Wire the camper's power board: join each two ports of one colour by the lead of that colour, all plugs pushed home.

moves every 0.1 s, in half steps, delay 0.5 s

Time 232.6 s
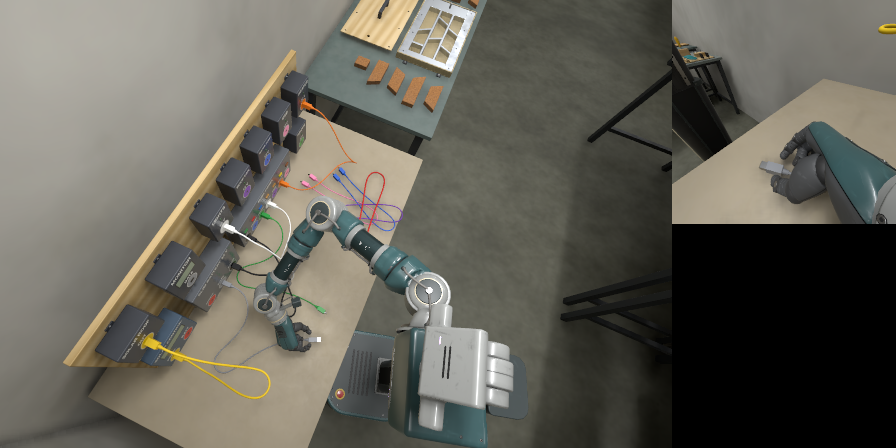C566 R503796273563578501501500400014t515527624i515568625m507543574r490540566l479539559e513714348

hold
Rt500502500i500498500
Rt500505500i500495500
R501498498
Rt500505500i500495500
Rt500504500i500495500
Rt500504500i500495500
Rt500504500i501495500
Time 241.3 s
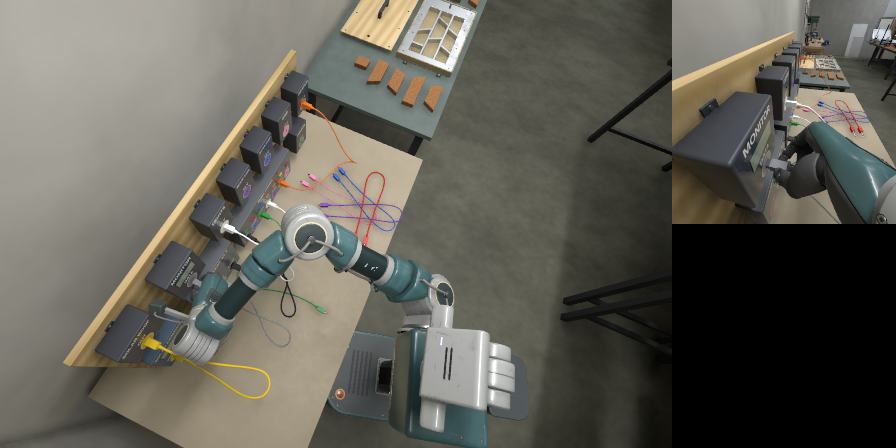C566 R430727301450582529549499587000t515538623i516560625m507545563r490543556l478542551e498658313

hold
R487502499
R483502498
R477502497
R472504496t507533479i510454474
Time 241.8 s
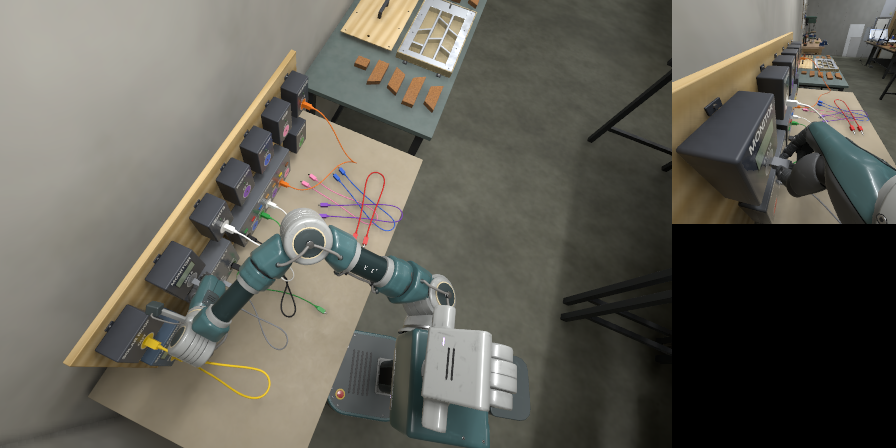C566 R428727300450581530551499586000t514542622i515564626m507545563r490543556l478542551e497660311

R470504495
R474504496
R479504497t510527483
hold
hold
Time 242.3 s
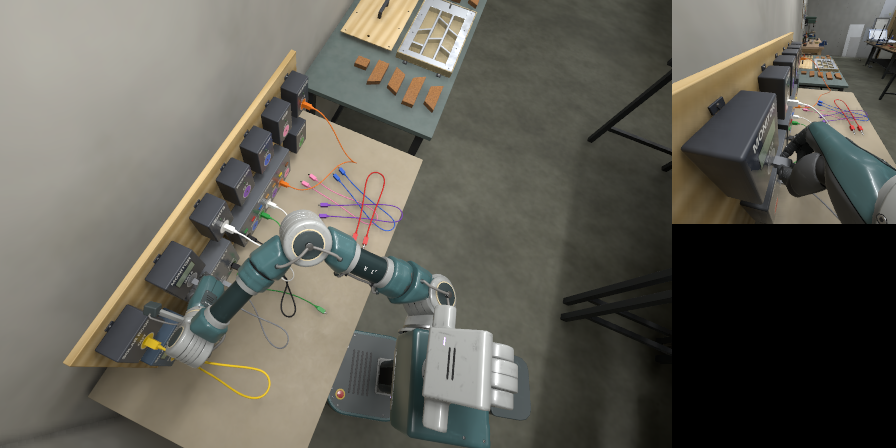C566 R427726300450581531551499586000t512544621i515566625m507545563r490543556l478542551e497660310

R479502499t511528482i512445470
R477502497t511530480i513443467
R475504498t511530479i513442466
R475504498
R477502499
Rt512524482
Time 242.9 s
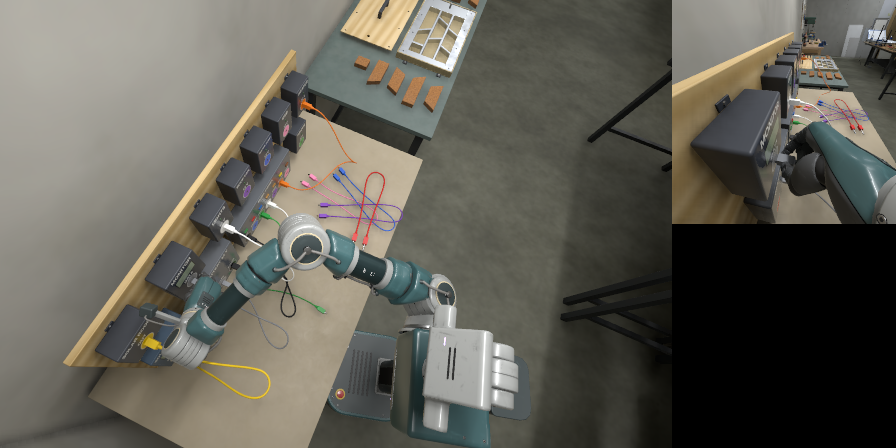C566 R426727299451581531551498586000t510549618i514571626m507545563r490543556l478542551e496661309

hold
hold
hold
hold
R489500498
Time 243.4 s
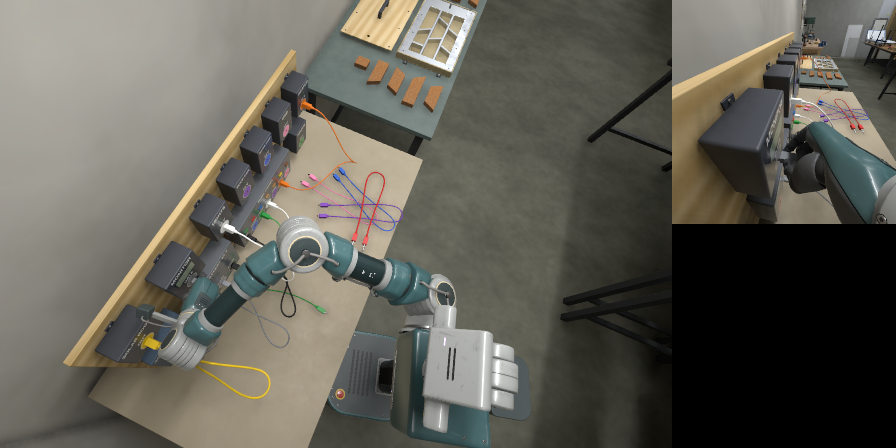C566 R424727299451581531551498586000t508555616i514576626m507546563r490543556l478542551e495662308

R498500499
R502500500
R506498499
hold
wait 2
R502498500t509520487i511444473
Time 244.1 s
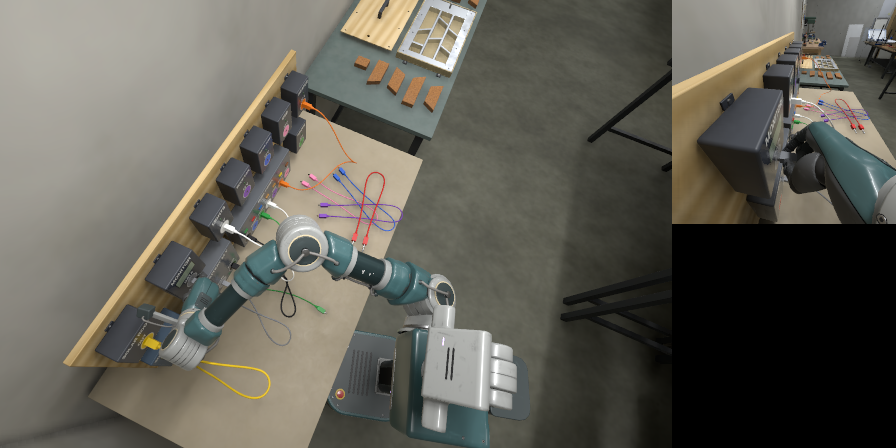C566 R425727299450581531551498586000t509554616i514576626m507546563r490543556l478542551e495661308

R502498501t508515492i509450480m500500499r500501499l500501499
R503496503t507509496i507457486m500500498r500501498
R503498505t506504499i505467491l500501498
R503498503t505499501i503478495l500500499
R501498504500498502500t505499500i502484496l500499500
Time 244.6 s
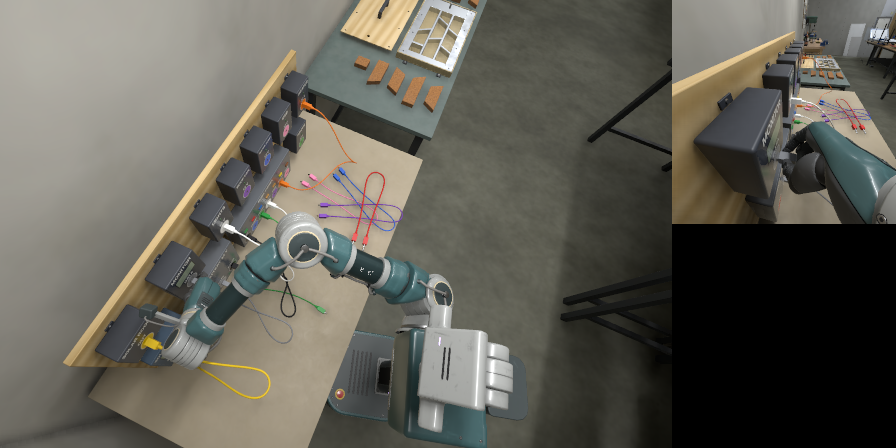C566 R425727299450581530550499586000t510553617i514574626m507546563r490543556l478542551e496660309

R508500500507498513500t504500500i501487497m500500501r500500501
R517502494514500524500t503500500i502490498m500500502r500499502l501499502e501500506
R523502493517500529500t502501500m500499503r500499503l501499502e498510509
R525502492517500529500t501501500i501493498m500499504r500499503l501499503e497510505
R525500492516500527500t500501500m500499504r500499503
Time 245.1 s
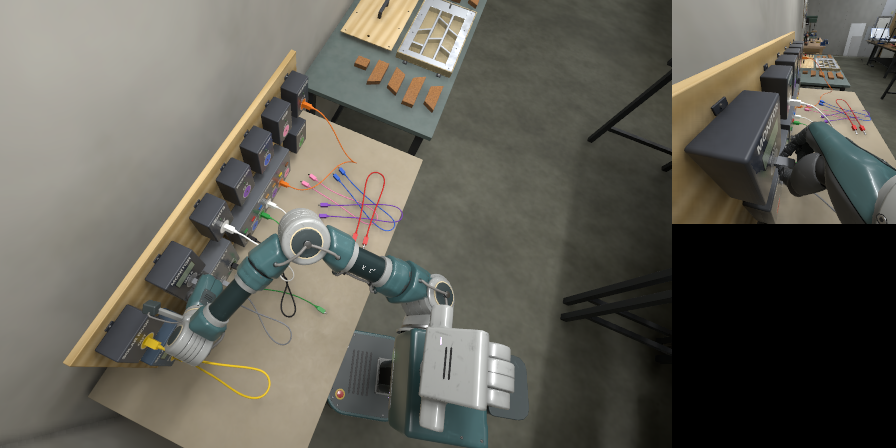C566 R427727301450581530550499587000t511543621i515566627m507545561r490544554l478543549e497660311

R523502493514500525500i500495499l501499502
R513502495511500522500i500496499m499500503r500499502l501499502
R503502497509500514500t500503499r500499502
R500502498506500507500t500502499m500500502l500500502
Rm500500502r500500501
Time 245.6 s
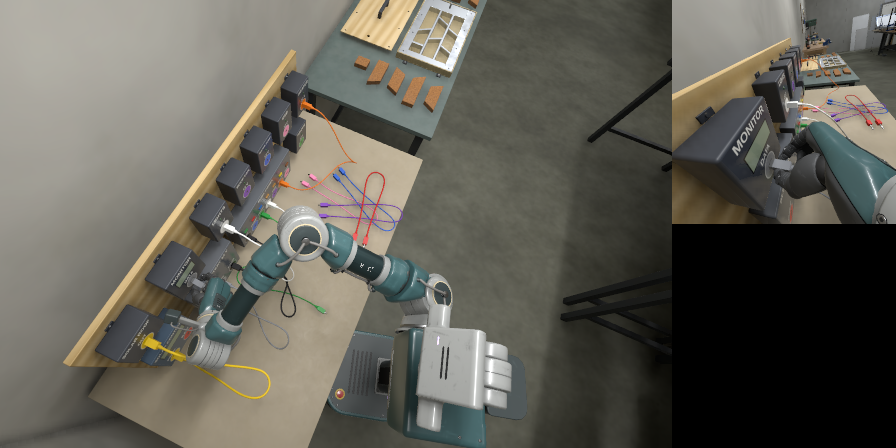C566 R429727301435566538550499587002t515536623i516562626m507544564r490543557l478541552e497660313

Rr500500501
Ri500497499
hold
hold
Rt500508498i501495499m500500501r500500501l501500501
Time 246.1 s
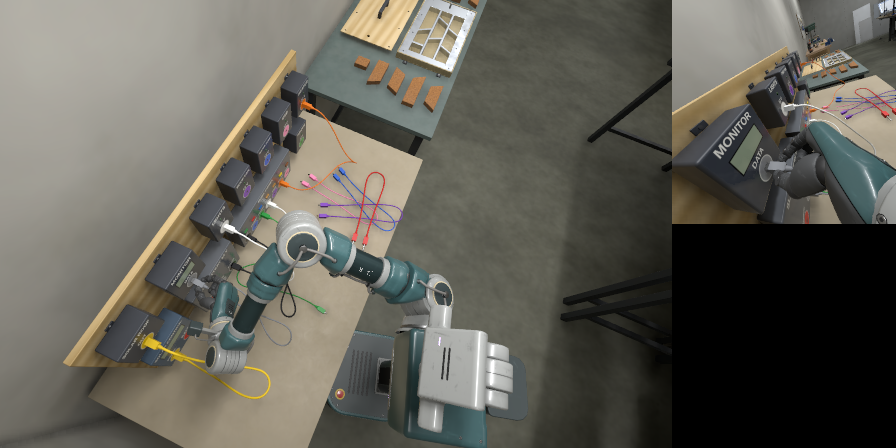C566 R431727301425550543550499587002t514535624i515560626m506544568r490541560l479540555e496661310

Rt501523491i502485495m500499500l501500500
Rt504536481i506471486m500500498r500500499l500500499
Rt506542474i508463479m500500497r500500497l500500498
Rt507537479i509459475m500500497l500500498
Rm500500497r500500497l501501498
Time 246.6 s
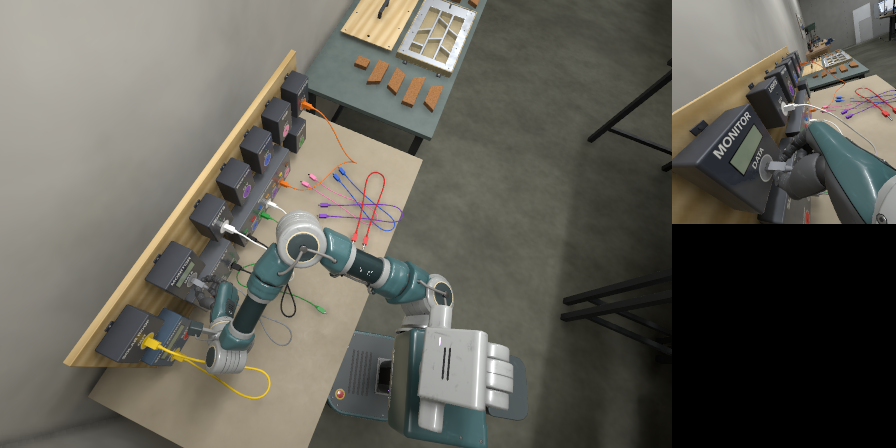C566 R431727301425550543550499587003t514534624i516560625m506544569r490541561l478540556e496661310

Rt507537479i509458474m500500497r500501497l500501498
Rl500501498
R500498498t507538477i509457473m500501498l500501498
R496498499500500502500t507539477r499501499
R491500498500502502500
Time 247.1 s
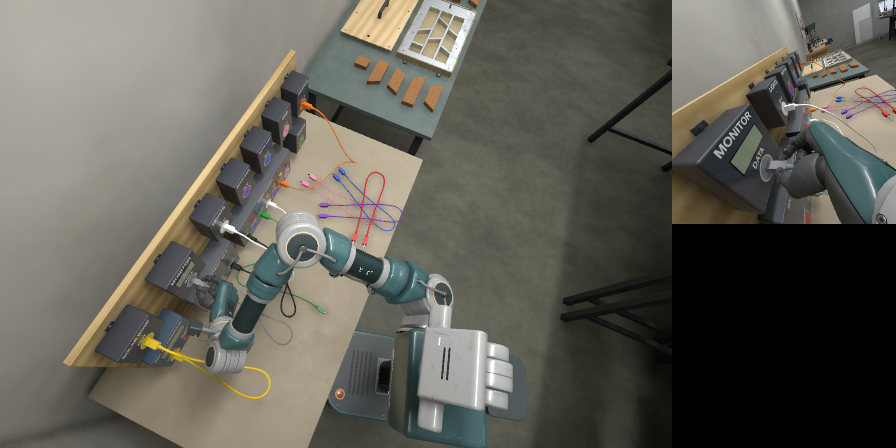C566 R431727301425550543550499587000t513539622i516561626m506544567r490541560l479540554e496661310

R487500499
R486500501
R484502502
R484502502
hold
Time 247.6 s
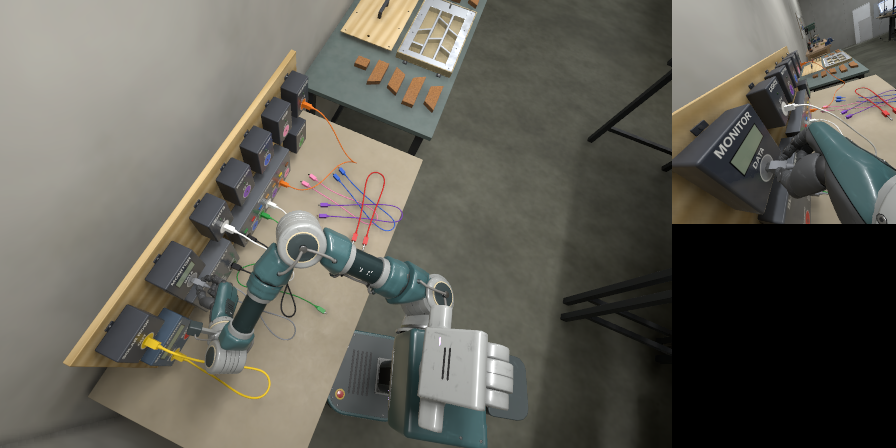C566 R431727301425550543550499587000t513539622i516561626m506544564r490542557l478542551e496661310

Rt509533480i510452472m500500499
hold
hold
hold
hold
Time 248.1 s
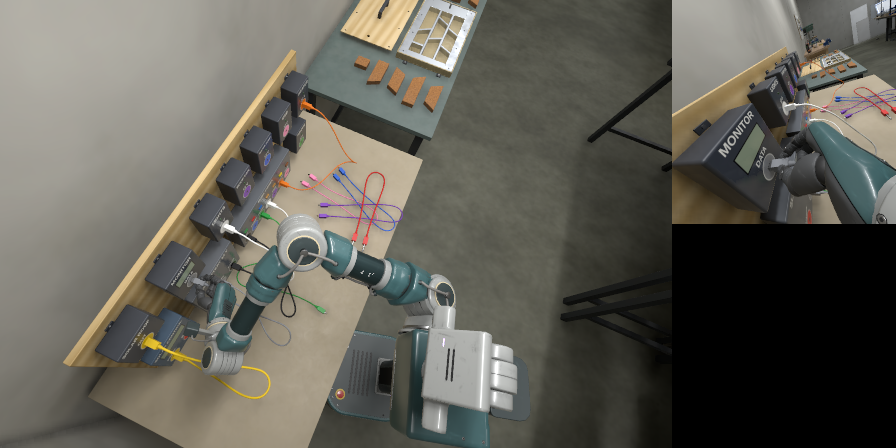C566 R430727300426550545551499586000t512544621i515565626m506545563r490543556l478542551e495662309

hold
hold
hold
hold
hold
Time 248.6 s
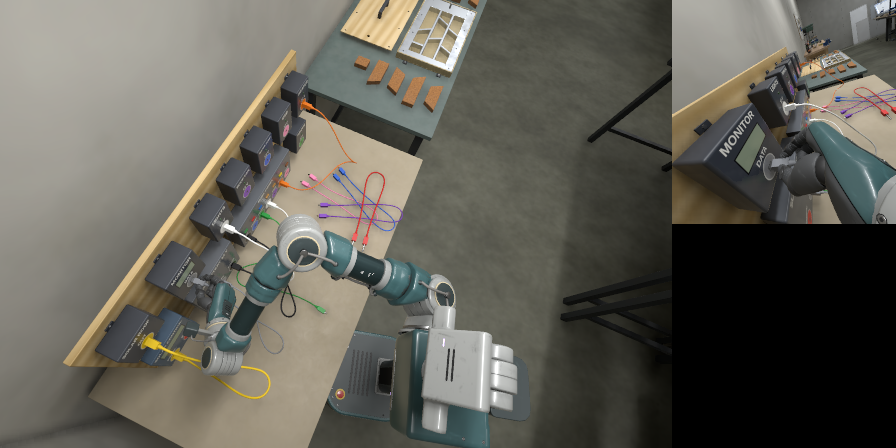C566 R430727300426550545551499586000t512544621i515565626m507545562r490543556l478542551e495663309

R480504503
R476504502
R471506500
R470506503
R472506504
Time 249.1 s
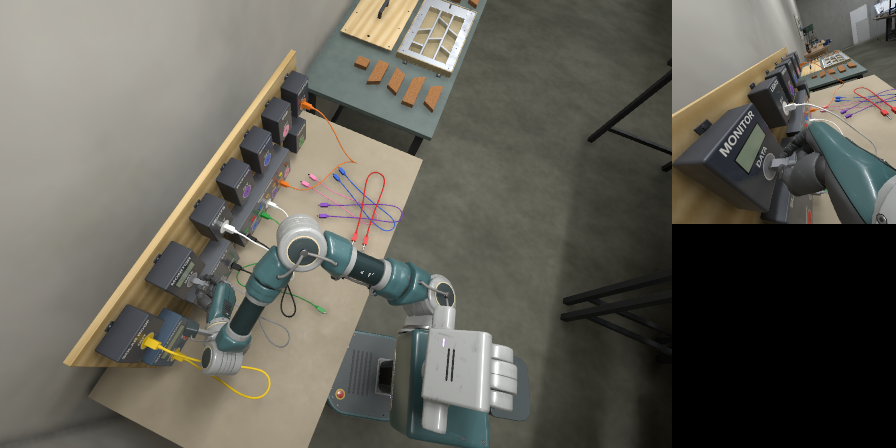C566 R430727300426550545551499586000t512544621i515565626m507545562r490543556l478542551e495663309

R475506506500498502500
Rt510526483i511447471
hold
hold
hold
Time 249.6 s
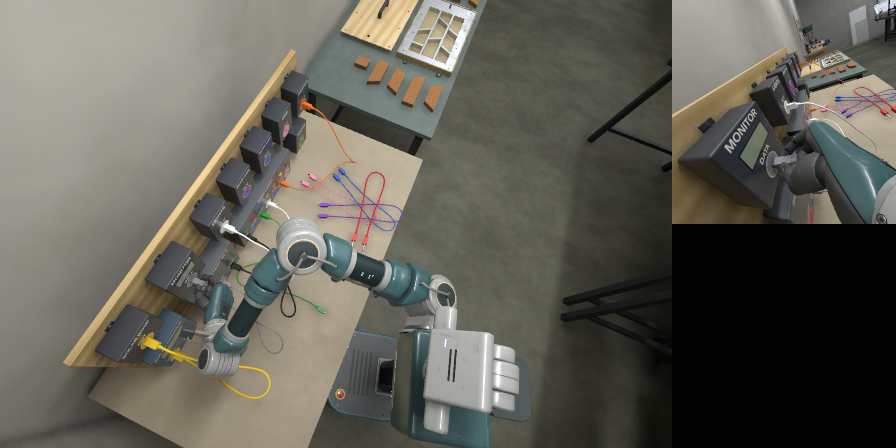C566 R428727300426550545551499586000t510549619i514569627m507545562r490543557l478542551e494664308

R495502503
R508498498
R514498497
R515498494
R513496495
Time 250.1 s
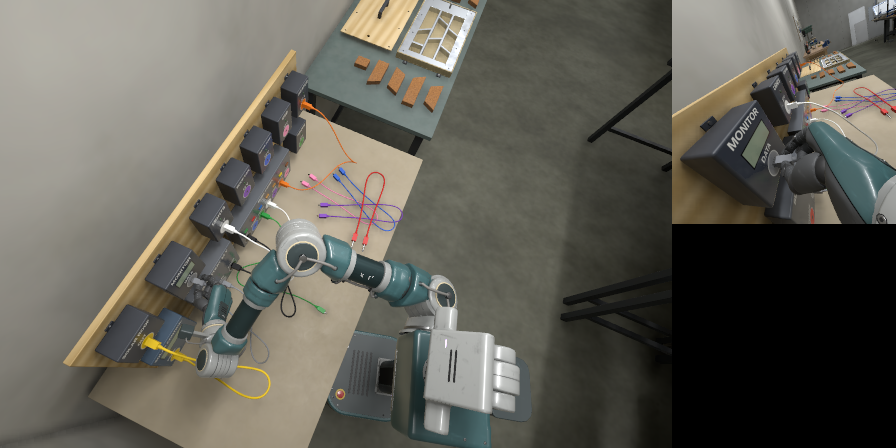C566 R428727299426550546552499586000t510551618i514571626m507545562r490543557l478542551e494664307

R511496495
hold
hold
R501496496
R489496498
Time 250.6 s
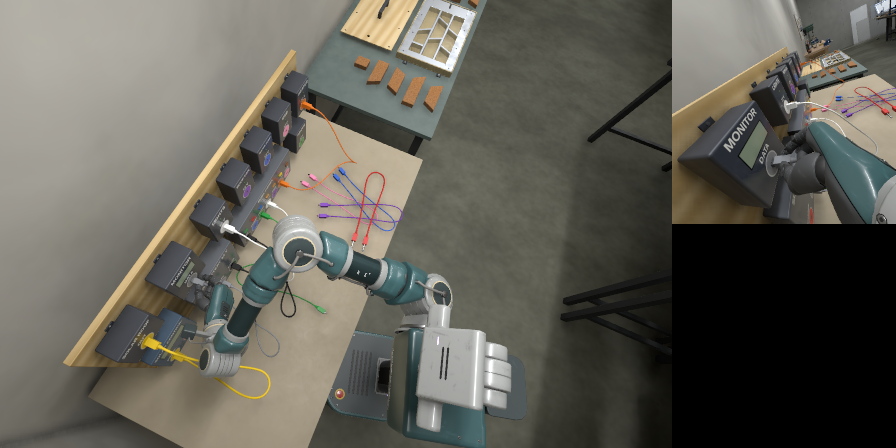C566 R429727300425549545551499586000t512549619i515570626m507545562r490543557l478542551e495662308

R483498498
R481500498
R483500498
hold
hold
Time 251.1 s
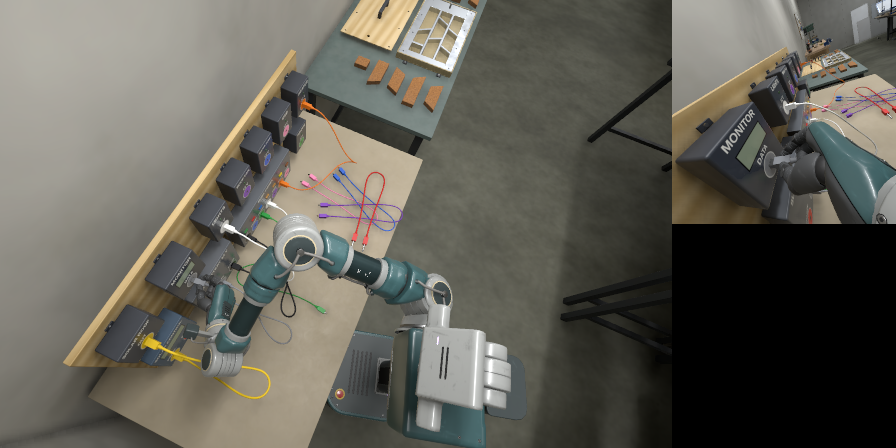C566 R429727300425549544551499586000t512548619i515569626m507545562r490543557l478542551e495662308

hold
hold
R482502500t510527482i512444469
R476502502t510529481i512443467
R474502502
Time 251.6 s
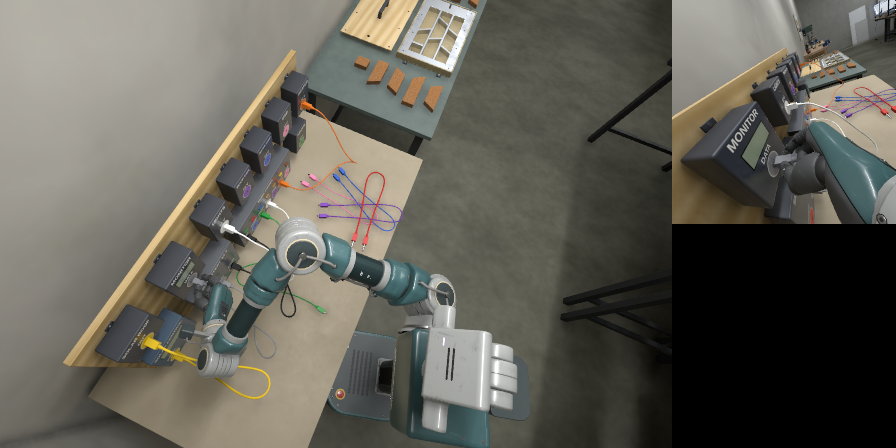C566 R428726299426550545552499586000t511550618i515570626m507545562r490543557l478542551e494663307

R472504504
R468504505
R469504507
R473504506
hold
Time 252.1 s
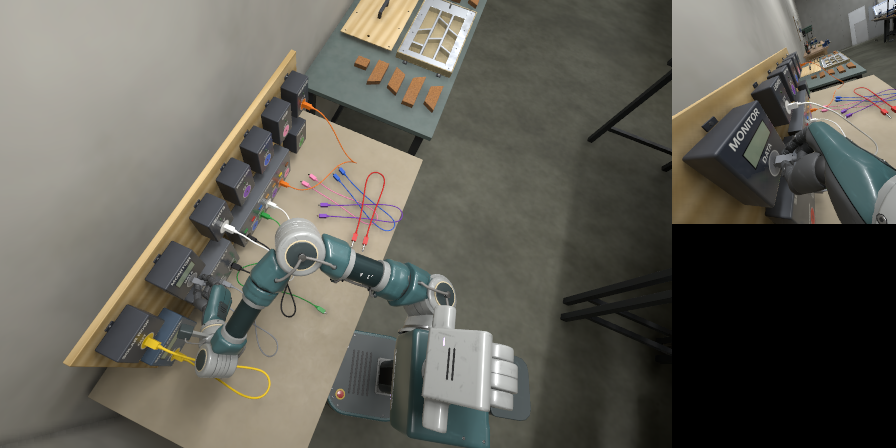C566 R427726299426550546552499586000t510552617i514572626m507545562r490543557l478542551e494664307

R477504507
hold
hold
hold
hold
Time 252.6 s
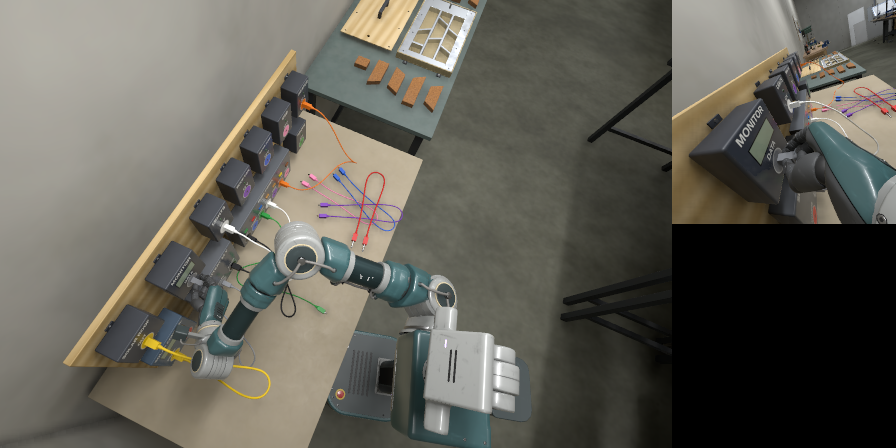C566 R425727299426550546552498585000t510555616i514575626m506545562r490543556l478542551e493665306

hold
hold
hold
hold
hold
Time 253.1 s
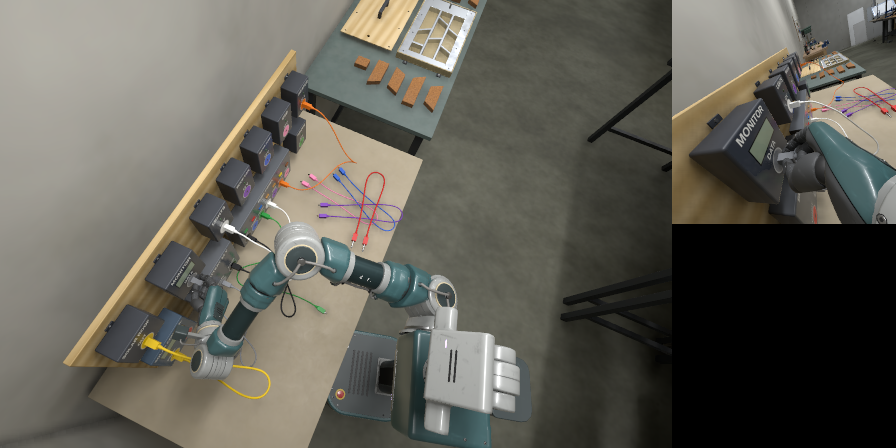C566 R425727299427550546552498585000t510555616i514575626m506545562r490543556l478542551e493665306

hold
hold
hold
R495502503t511523484i513440469
R508500498t509516490i510446476m500500502r500500501l500500501
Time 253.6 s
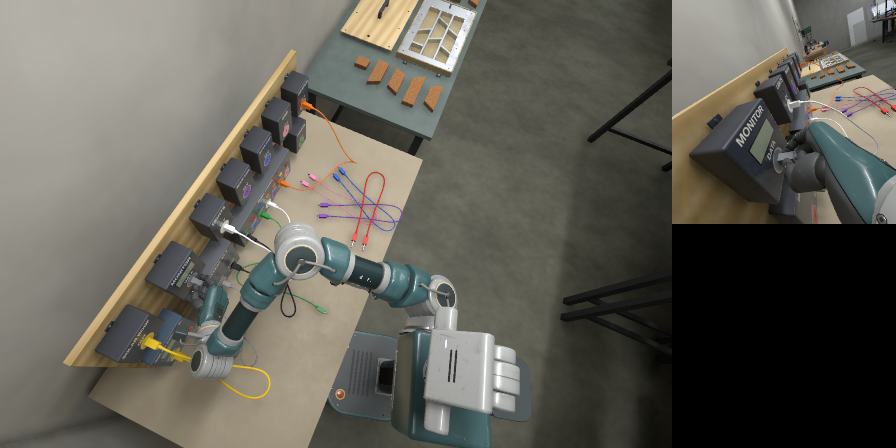C566 R425727299427550546552498585000t510555616i514575626m506545562r490543556l478542551e493665306

R508498498t506495502i505467491m500497504r500498504
R505496497t504476507i501489498m500499509r501496506l501498504
R506486492t504475506i500496499m500498508r500498507l501497507
R513472485500496500500t503477504m500500504
R530452479500490500500t501490501i501498499m500500502r500501503
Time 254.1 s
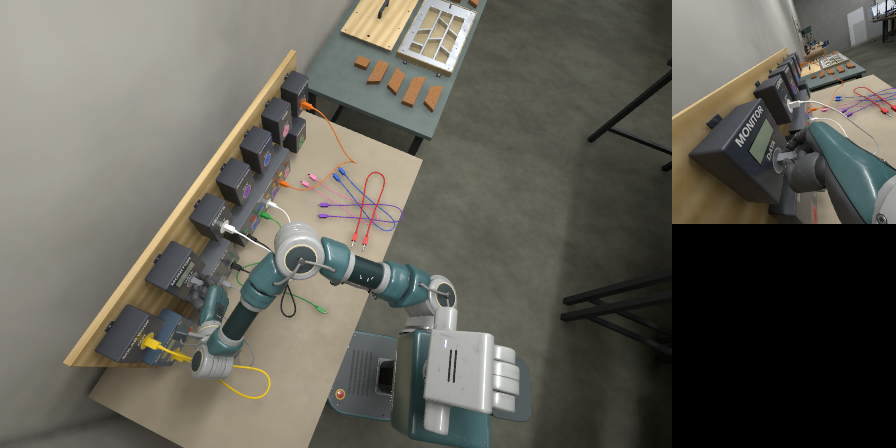C566 R425727299426550546552499585000t510555616i514575626m506545562r490543556l478542551e493665306

R545442481498480499500t500498500m500500502l500500502
R554454492497464497500r500500501
R555474498496450493500m500501502
R553486498498446490500
R548488495498448492500e566468571
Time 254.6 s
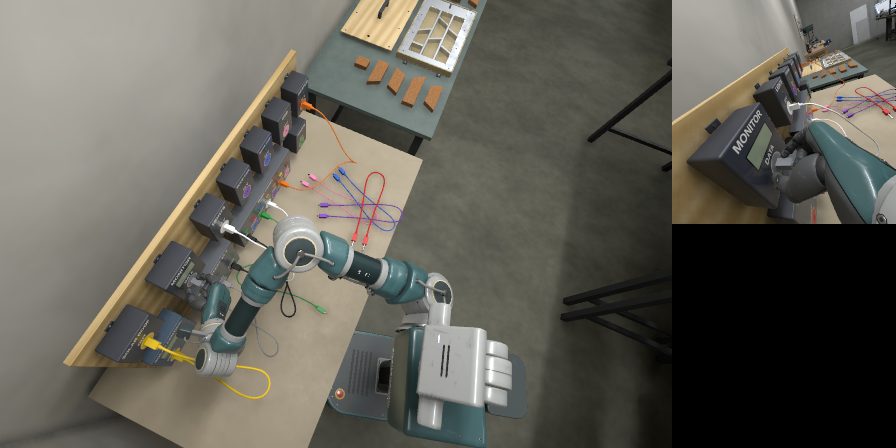C566 R427724299425550544551499586014t515527624i515570626m507543571r490540564l479539558e495662308

R539490493500456492500e558480563
R533490492501466494500e545500561
R523494495501478496500e529514553
R514496497500486498500e519516537
R506498499500494498500e509510521
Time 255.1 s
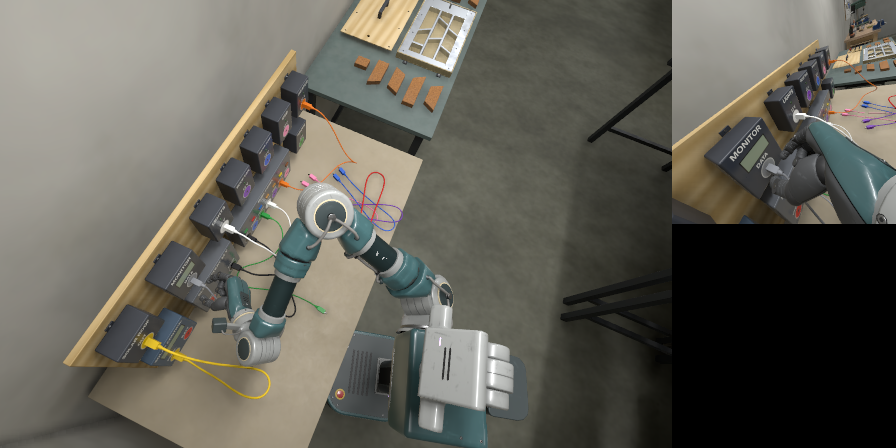C566 R440715295417554515517500599015t515525624i515568625m507543574r490540566l479539560e509648323

R503498497
hold
hold
hold
B499496497
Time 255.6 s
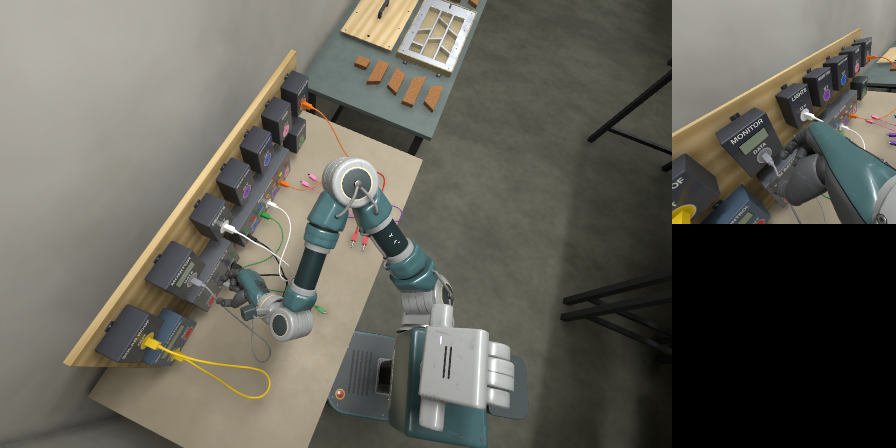C566 R448713294419558490488500599015t515525624i515568625m507543574r490540566l479539560e520648337

B497489492
B495481487
B493473482
B491467477
B489461473
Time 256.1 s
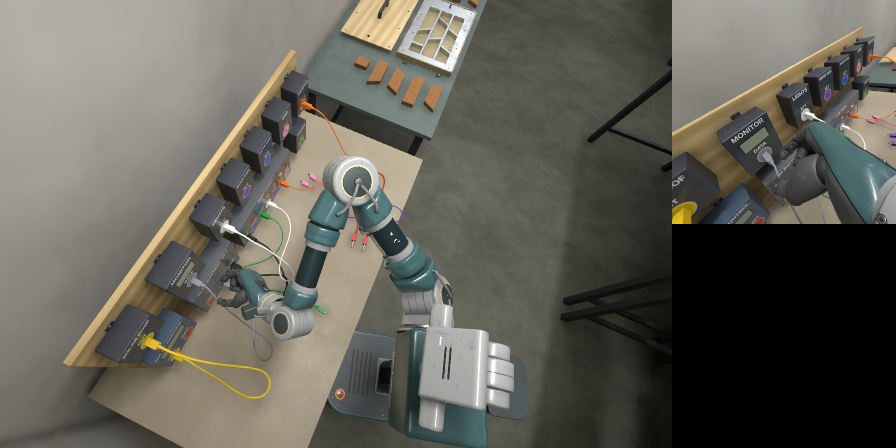C566 R448713294420559490488500599015t515525624i515568625m507543574r490540566l479539560e520648337

B488457470
B487453467
B486451465
B485449464
B485449464
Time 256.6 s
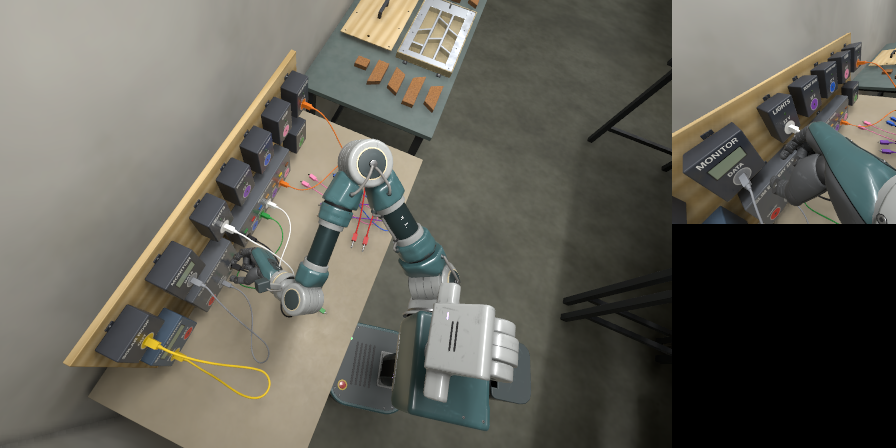C566 R454713308419559494492500600015t515525624i515568625m507543574r490540566l479539560e530648351

B486450465
B487453467
B487456469
B488460472
B490465475
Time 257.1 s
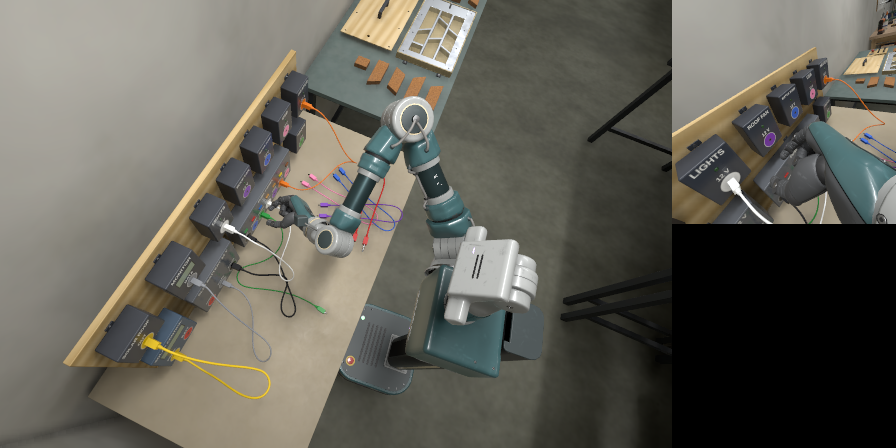C566 R477713350419559505506501600015t515525624i515568625m507543574r490540566l479539560e556648380

B493471480
B495478484
B496485490
B498493495
hold
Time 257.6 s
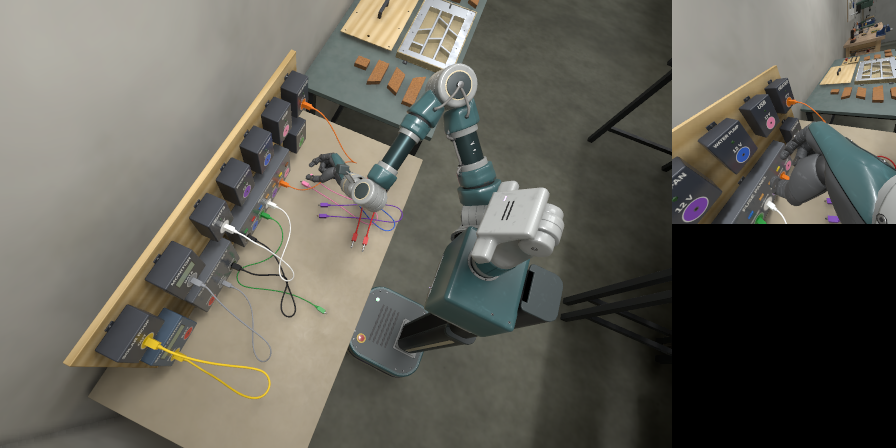C566 R503713385420559514518501598015t515525624i515568625m507543574r490540566l479539560e584648405

hold
hold
hold
hold
hold
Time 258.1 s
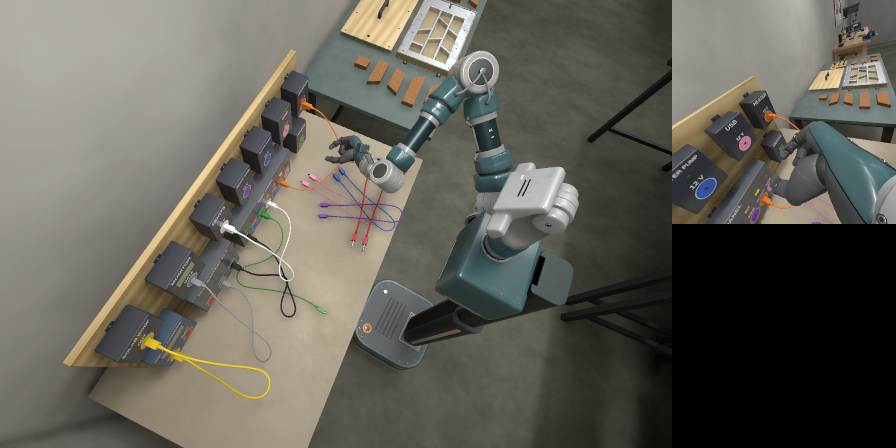C566 R515713400421559519523501597015t515525624i515568625m507543574r490540566l479539560e597648415

hold
hold
R502506496500492500500
R503516498500484500500
R508532497500470500500e540546546
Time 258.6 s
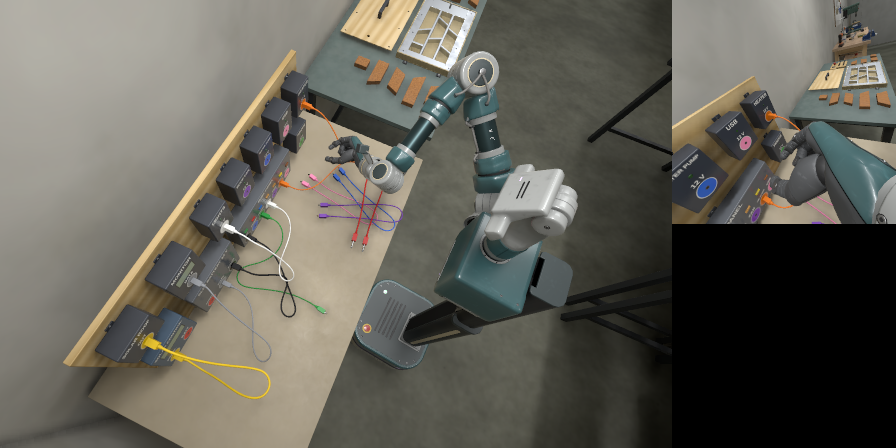C566 R515713399421559519523500597015t515525624i515568625m507543574r490540566l479539560e597648415

R508546494502456499500e561580570
R516562492501444497500e585608578
R524576489501440494500e601622570
R531586482503442493500e605624553
R535588477504446492500e601616534
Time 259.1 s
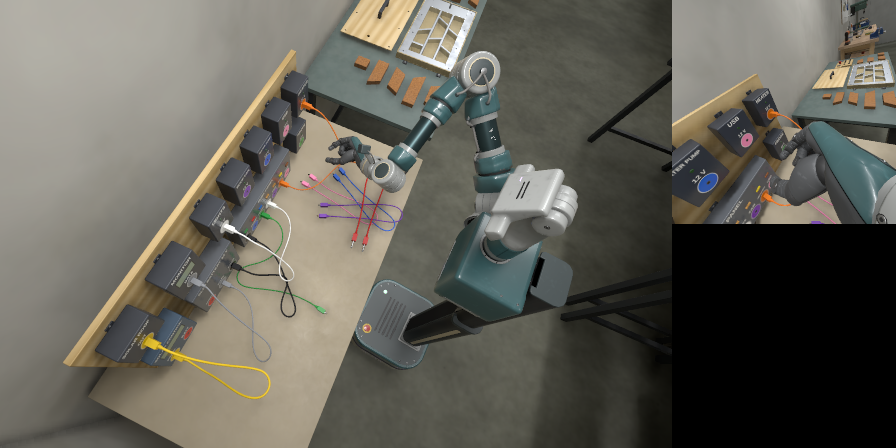C566 R515714399420559514518501598015t515525624i515568625m507543574r490540566l479539560e599649417

R532570476504460495500e583604517
R525550483504474495500e565592507
R520540487504480495500
R519540490502482496500
R521540488502482496500e553578489
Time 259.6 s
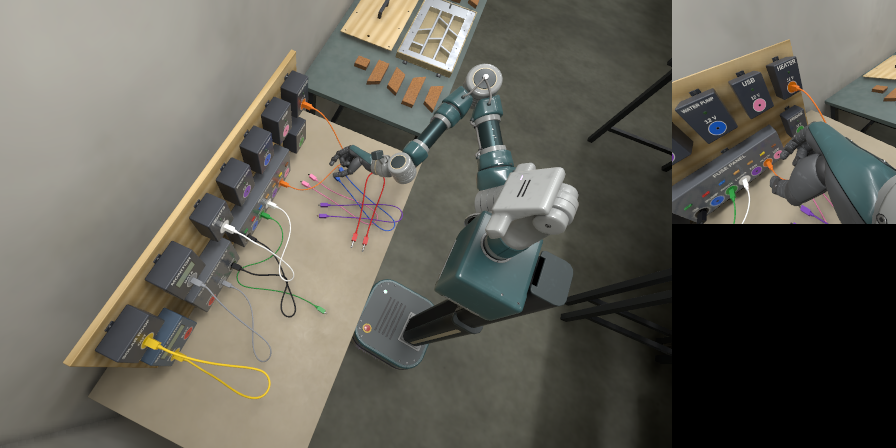C566 R519730396424562480475501597015t515525624i515567625m507543574r490540566l479539560e621677434

R527548487504478495500e555574485
R532558484506474494500e552554485
R532564479507470496500e542532487
R534578475507464496500e532516491
R541590471507458493500e524510493
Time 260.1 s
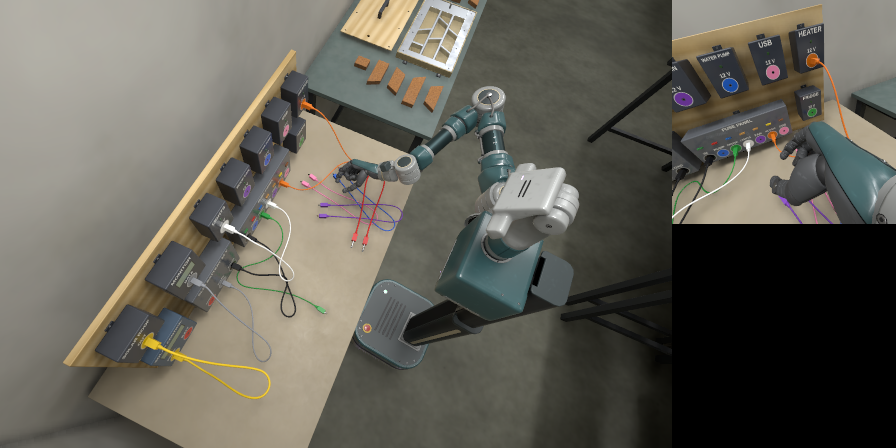C566 R527747391438566459445500584015t515525624i515567625m507543574r490540566l479539560e636698436

R543592471507454493500e517514493
R542588472508454494500e510520493
R535574477508462497500e498514497
R527558480508470497500e491500504
R519538485506478498500e486496504
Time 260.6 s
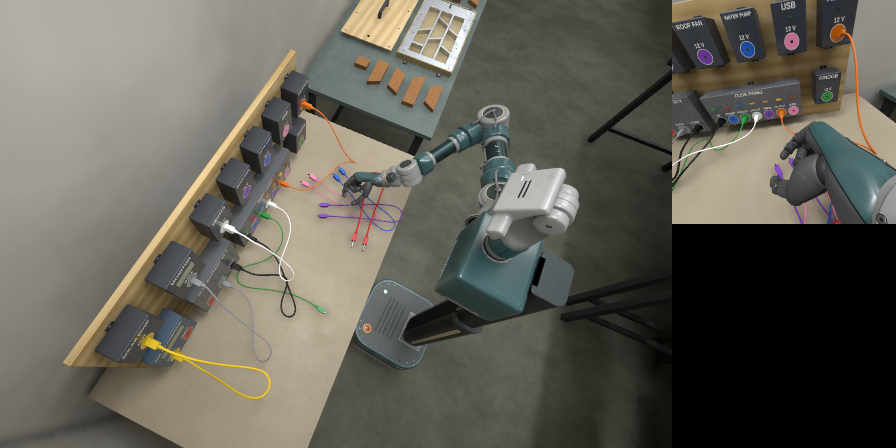C566 R535764386453571448425499567015t515525624i515567625m507543574r490540566l479539560e647711432

R512524490503486498500
R507512493502494499500
hold
hold
hold
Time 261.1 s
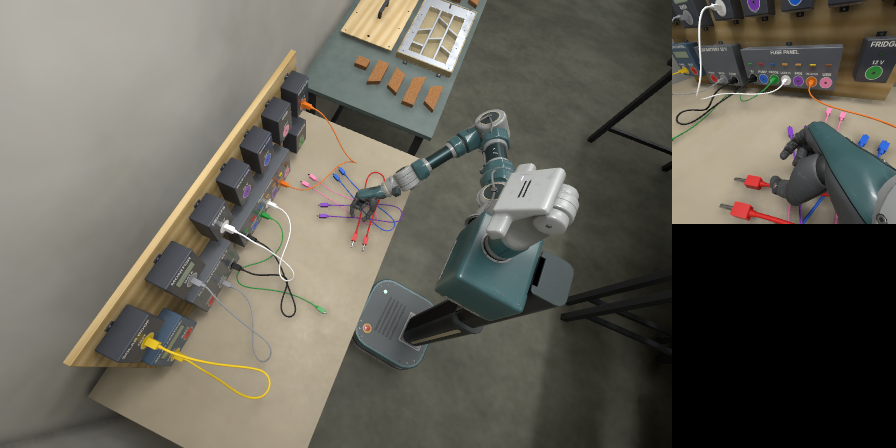C566 R546786379478577440406500535015t515525624i515568625m507543574r490540566l479539560e648715432

hold
hold
R499500496
hold
R499500496
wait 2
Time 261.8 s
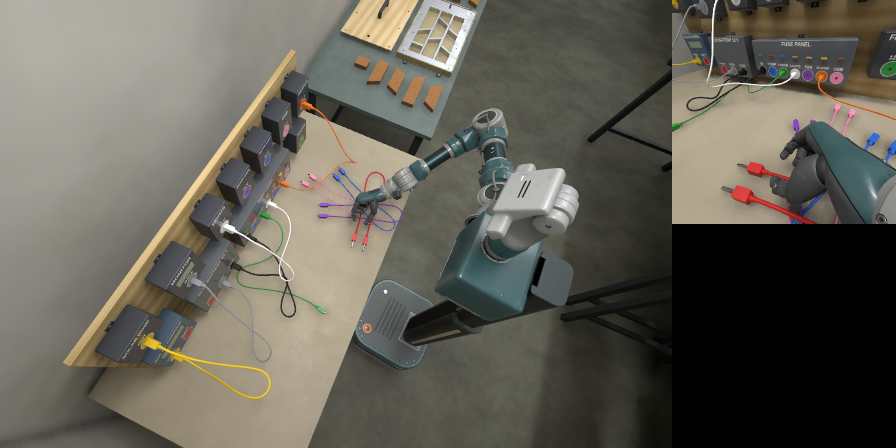C566 R548789378482578440404500529015t515525624i515568625m507543574r490540566l479539560e646714432

R499502488
R497506481
R493512468
R491518461e495544489
R490524459e496552483
R490528463e495550482
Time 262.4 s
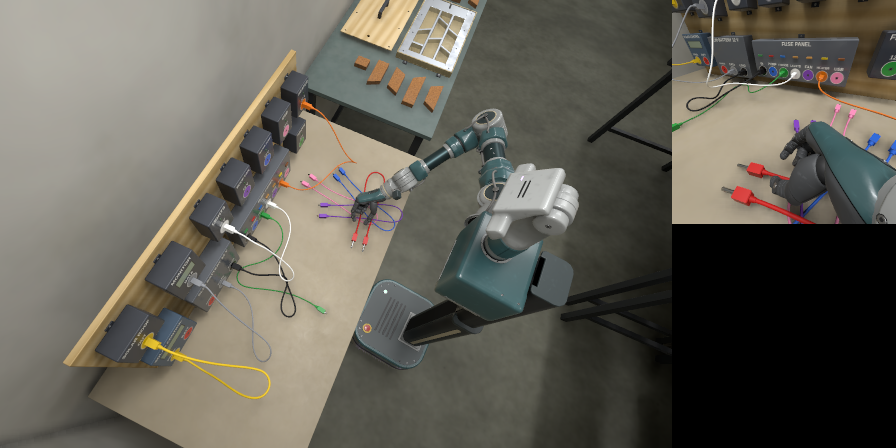C566 R548789378482578440404500529015t515525624i515568625m507543574r490540566l479539560e646715432

R493528471e498544482
R497526481e503538483
R499518488e504526488
R500512493e503514493
Re502506496
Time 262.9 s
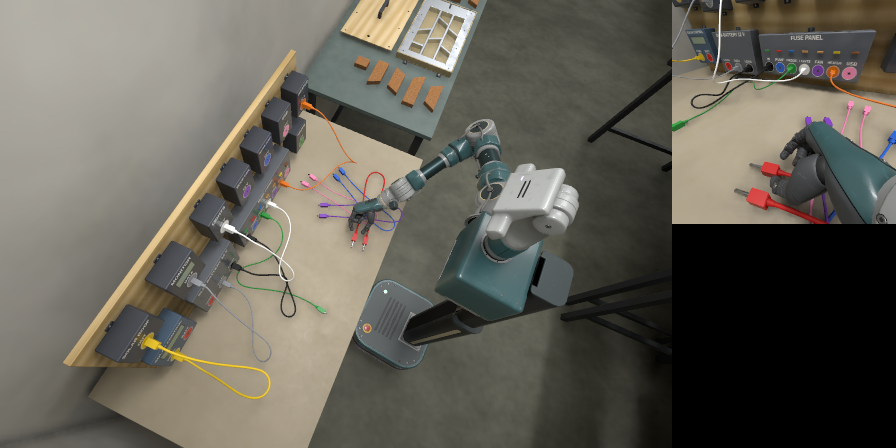C566 R546793370482578440404500529015t515525624i515568625m507543574r490540566l479539560e644724430

hold
R501500497
Rt499501500
Rt499502500
Rt500504500i500497500
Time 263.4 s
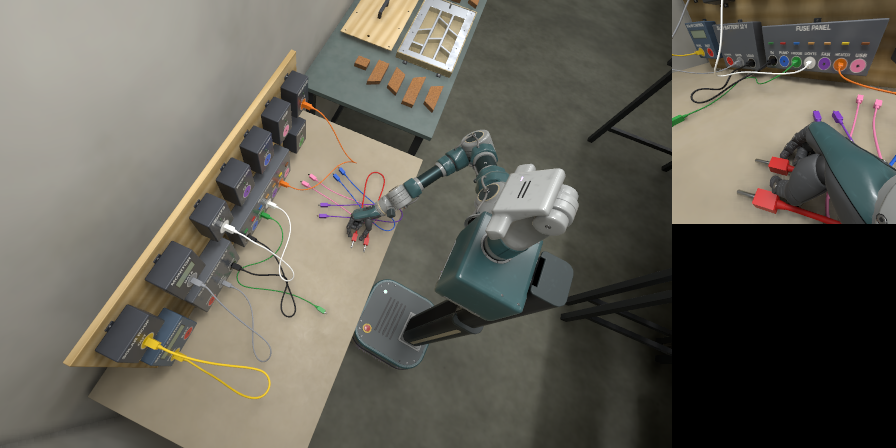C566 R545799366482578440404500529015t515525624i515568625m507543574r490540566l479539560e644733426

R501498497e505502497
Rt500504500e505502497
Rt500503500i500497500
Rt500503500i500497500
Rt499503500i500497500
Rt499503500i500497500
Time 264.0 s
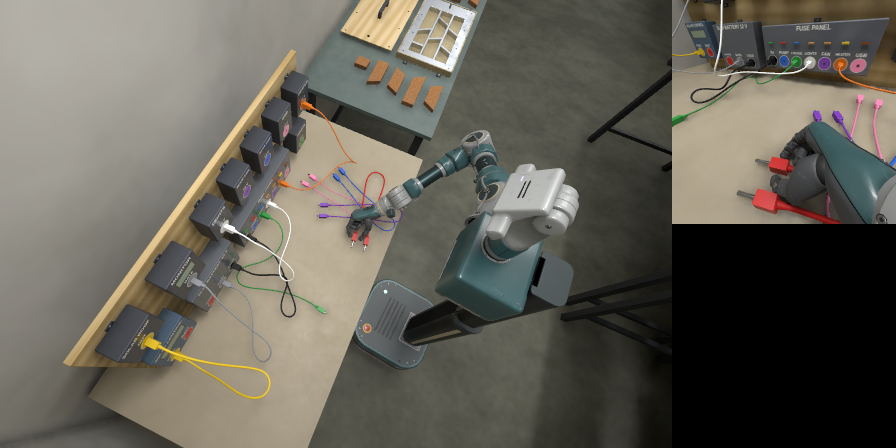C566 R545799366482578440404500529014t515526624i515567625m507543574r490540566l479539560e644733426

Rt499504500i500496500
Rt501507498i501493498
Rt503522491i504478491m500500497r500501498l500501498
Rt505535482i507466481r500500497l501500497
Rt505538479i507464478m500500497r500500497l501500497
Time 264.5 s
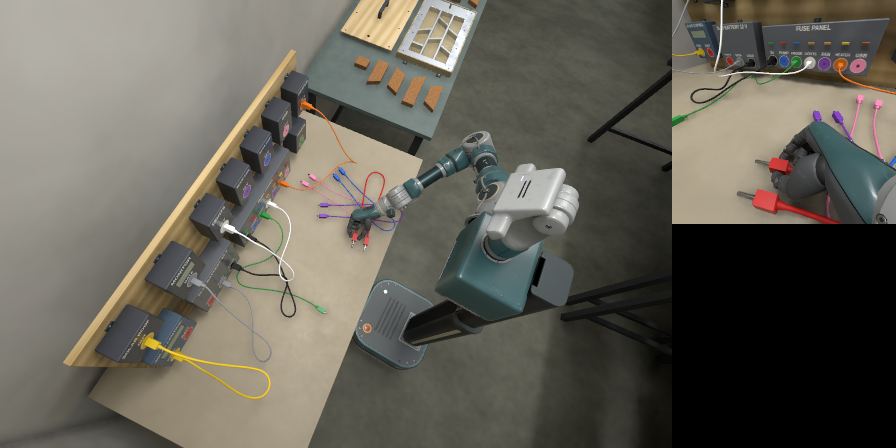C566 R544799366482578440404500529006t516532624i516563625m507543574r490540566l479539560e645734425

Rt505538479i507463478m500500497r500500497l501501497
R501496497m500500497r500500497l501500498
R501486497m500500497r500500497l500500498
R498470501m500500497r500500497l500500498e508488504
R487450513500508500500e510482508
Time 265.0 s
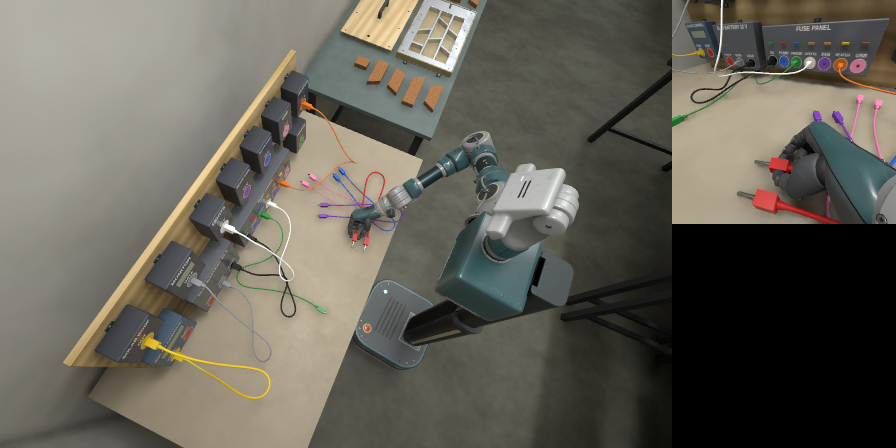C566 R544799366482578440404500529002t515535624i517560625m507544572r490541564l479539558e645734425

R474434529500516500500m500500497r500501497l500501498
R457432550500526500500
R445436565500536500500t506537480m500500497l500501498
R444440571500542500500
R449438572500546500500m500501498r500501499l500501499
